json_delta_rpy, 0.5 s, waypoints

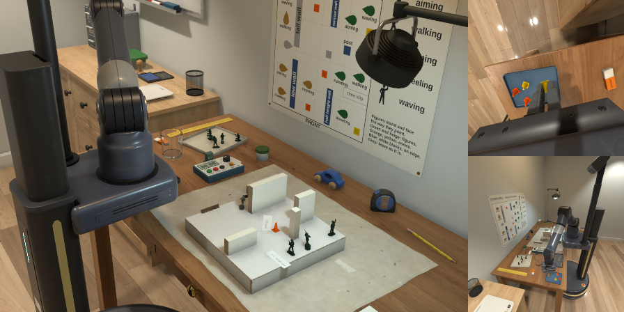R 258 513 80, 0 -1 -100, 100 7 0, 9. Base. Camera -451 -1126 861, 54 71 -45, 80 -60 2

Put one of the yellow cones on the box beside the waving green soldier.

{"arm": {"position": {"x": 0.6, "y": -1.3, "z": 40.6}, "rotation": {"roll": 0.3, "pitch": 0.1, "yaw": -0.5}, "grip": 0.07}, "base": {"forward": -0.1, "left": 0.0, "turn_left": 0.0}}
